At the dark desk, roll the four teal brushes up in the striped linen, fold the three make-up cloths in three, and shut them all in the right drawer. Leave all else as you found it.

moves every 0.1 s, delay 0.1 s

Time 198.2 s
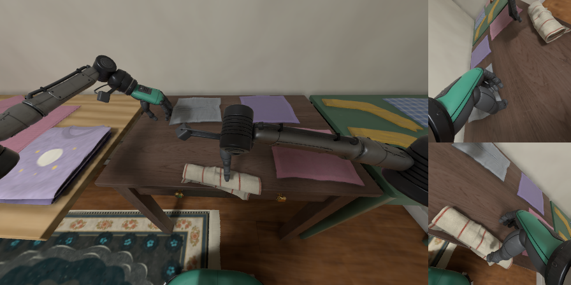C546 R507590311499600491515509598086t515496625i522597625m504598625r488598622l473596607e584551283 L443583366501599514400502491030t515475624i521431626m504431625r487431622l472428609e395543283 E503532

R500509495507503498500e518499490
R499513497505502499500e518502489
R499519499e519506487
R499523500501501500500e519507487
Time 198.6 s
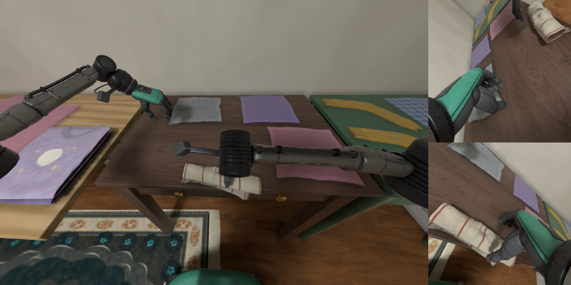C546 R507593309500600500518500598086t515496625i522597625m504598625r488598622l473596607e584552282 L443583366501599514400502491030t515475624i521431626m504431625r487431622l472428609e395543283 E503532

R500525501e519507486
R499522501500500500500
R499516502
R499510502
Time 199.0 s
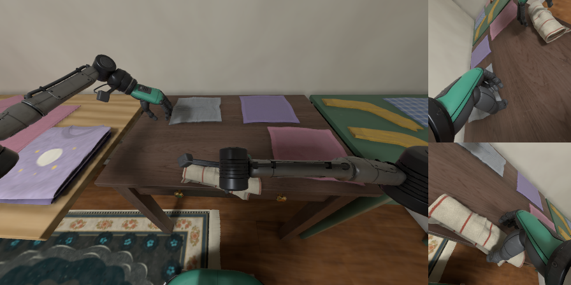C546 R507601308500600500519500598086t515496625i522597625m504598625r488598622l473596607e584556281 L443583366501599514400502491030t515475624i521431626m504431625r487431622l472428609e395543283 E503532

hold
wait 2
R499502504t500505500i499495500m500494500r500495500l500495502
R499502506t500510500i499489500m500489500r500490500l500489503
R499502509500499500500t500511500i500488500m500488500r500489500l500489502
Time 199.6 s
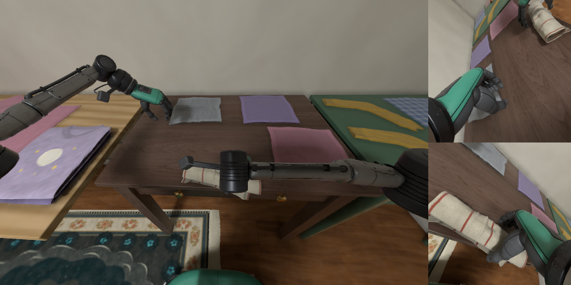C546 R507603309500600500519500598084t515497625i521596625m504597625r488597622l473595607e585557281 L443583366501599514400502491030t515475624i521431626m504431625r487431622l472428609e395543283 E503532

R499502511500498500500t500510500i500490500m500489500r500489500l499496500
R500502512500497500500t500503500i500496500m500495500r500496500
R500503513500496500500t500503500i500497500m500497500r500496500l499500499
R500503513500496500500t500503500l500499500
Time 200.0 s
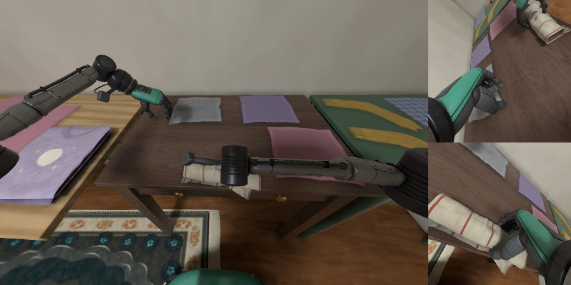C546 R507603312500600500516500599060t515508625i521583626m504583625r488584622l472585609e585556281 L443583366501599514400502491030t515475624i521431626m504431625r487431622l472428609e395543283 E503532

R499502512500496500500m500499500
R499502512500496500500t500504500
R500502513500496500500t500502500i500499500r500497500l500497500
R500502512500496500500t500505500i500496500m500498500r500493500l500494500
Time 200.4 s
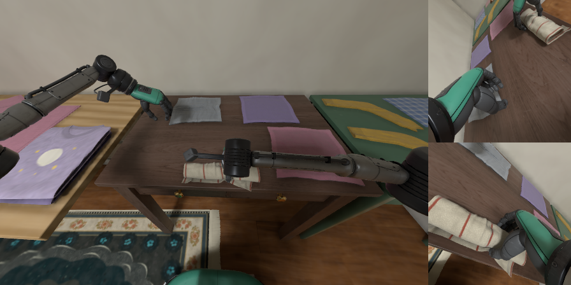C546 R508603316500600500510500599057t515509625i521581626m504582625r488582622l472584609e586555280 L443583366501599514400502491030t515475624i521431626m504431625r487431622l472428609e395543283 E503532

R500502511500496500500t500501500i500499500m500499500r500499500l500499500
R499502511500496500500t500505500i500498500m500498500r500496500l500496500e519492490
R499502512500496500500t500502500i500502500m500501500r500504500l500504500
R499502510500497500500i500502500
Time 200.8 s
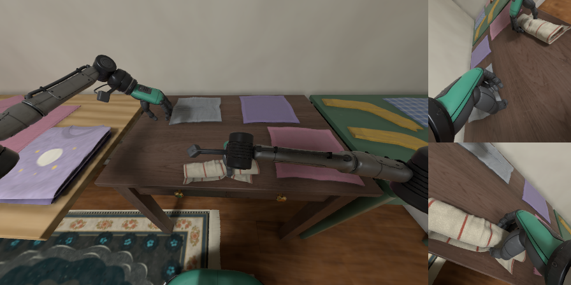C546 R508603320500600500505500600054t515511625i521579626m504581625r488578622l472580609e587554280 L443583366501599514400502491030t515475624i521431626m504431625r487431622l472428609e395543283 E503532

R499502509500497500500m500501500
R499502507
R499502506500498500500
hold
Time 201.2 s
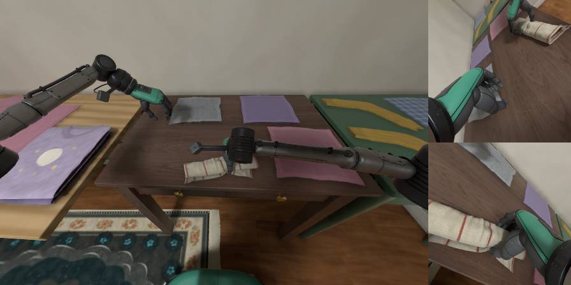C546 R508603323500600500500500600054t515512625i521581626m504581625r488581622l472584609e587553280 L443583366501599514400502491030t515475624i521431626m504431625r487431622l472428609e395543283 E503532

hold
Rt501501499
hold
hold
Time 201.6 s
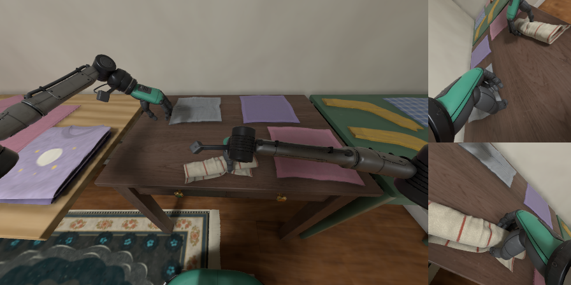C546 R508603323500600500499500600054t515512624i521581626m504581625r488582622l472584609e588553280 L443583366501599514400502491030t515475624i521431626m504431625r487431622l472428609e395543283 E503532

hold
R499501501499500500500t500499500i500501500r500501500l500501500
R499500500497499500500t500493501i500506500m500506500r500506500l500506500
R499499499496499500500t500488501i500512500m500512500r500512500l501508499
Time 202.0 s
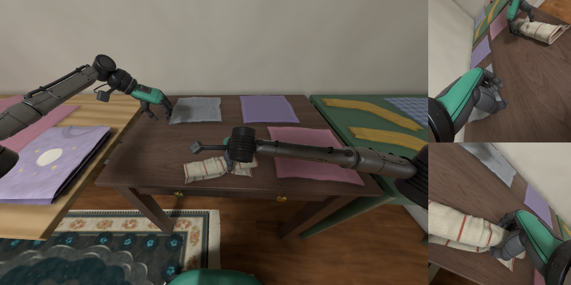C546 R508603323500600499499501600053t515513624i521581626m504581625r488582622l472584609e588553280 L443583366501599514400502491030t515475624i521431626m504431625r487431622l472428609e395543283 E503532

R499499499496499500500t500484501i500516500m500516500r500516500l501510497
R498500499497499500500t500485500i500513501m500515500r500514499l500511495
R498500500497499500500t500490499m500510500r500510499
R499500500496499500500i500504500l499507497
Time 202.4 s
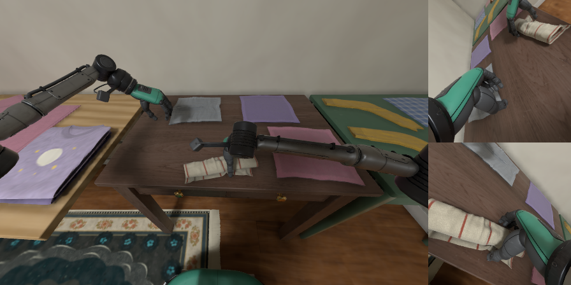C546 R508602322500600495498505600087t515496625i521598626m504597626r488598622l473594607e588552280 L443583366501599514400502491030t515475624i521431626m504431625r487431622l472428609e395543283 E503532

R499499500496499500500
R499500499496499500500l499504498
R498500499496499500500
R498500500496499500500
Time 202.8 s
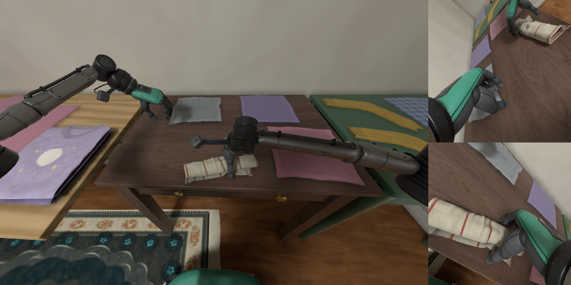C546 R508601321500599490496510599096t515491624i521602626m504602625r488603621l472601604e588552280 L443583366501599514400502491030t515475624i521431626m504431625r487431622l472428609e395543283 E503532

R498499500496499500500
R499499499497499500500
R499500499497499500500
hold
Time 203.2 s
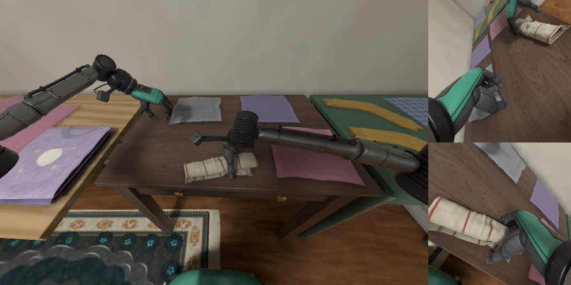C546 R508600319501599485495515599096t515491624i521602626m504602625r488603621l472601604e587551281 L443583366501599514400502491030t515475624i521431626m504431625r487431622l472428609e395543283 E503532

hold
hold
R498501500
R498500499
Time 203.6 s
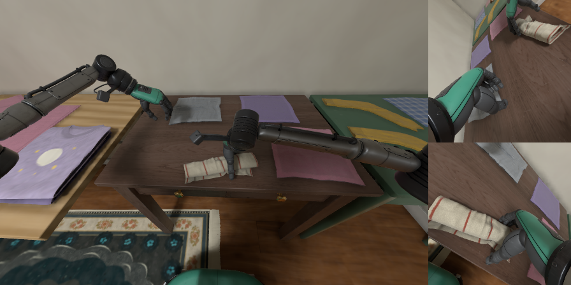C546 R508600319501599483494517598096t515491624i521602626m504602625r488603621l472601604e587551281 L443583366501599514400502491030t515475624i521431626m504431625r487431622l472428609e395543283 E503532

R498498497
R498497496
R498497495
R498497494
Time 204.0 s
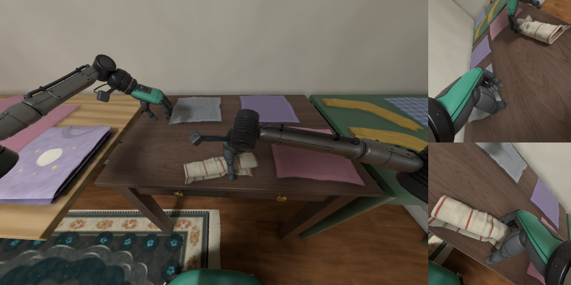C546 R508598317501599483494517598096t515491624i521602626m504602625r488603621l472601604e588551281 L443583366501599514400502491030t515475624i521431626m504431625r487431622l472428609e395543283 E503532

R498496494
R498496494
R498496494
R498497494499500500500
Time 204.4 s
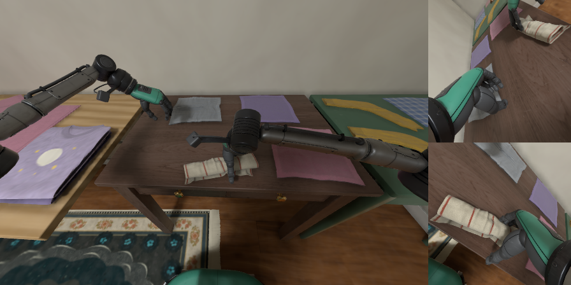C546 R508596314501599483494517598096t515491624i521602626m504602625r488603621l472601604e588550281 L443583366501599514400502491030t515475624i521431626m504431625r487431622l472428609e395543283 E503532

R498497494
R498497493e519494488
R498497492e519493488
R498497493
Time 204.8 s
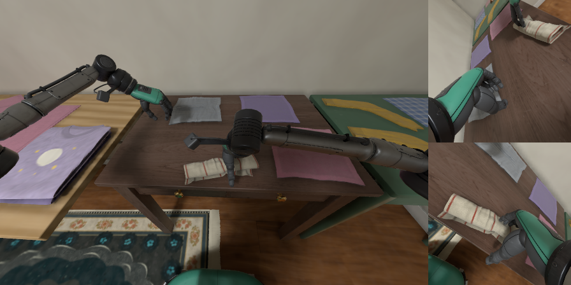C546 R507594310501599483494517598096t515491624i521602626m504602625r488603621l472601604e588549280 L443583366501599514400502491030t515475624i521431626m504431625r487431622l472428609e395543283 E503532

R498498493
R498497495
R499496497500499500500
R499495498501498500500
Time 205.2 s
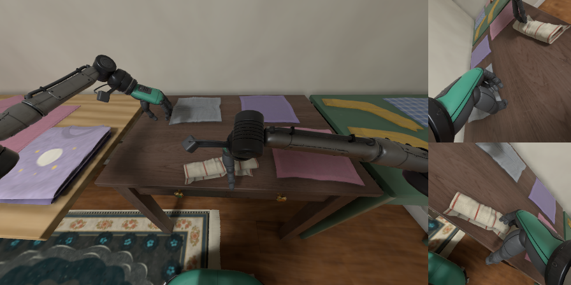C546 R507592307501599483494517598096t515491624i521602626m504602625r488603621l472601604e589548281 L443583366501599514400502491030t515475624i521431626m504431625r487431622l472428609e395543283 E503532

R499494499501498500500
R499493500501498500500
R499492501501497500500
R499491501
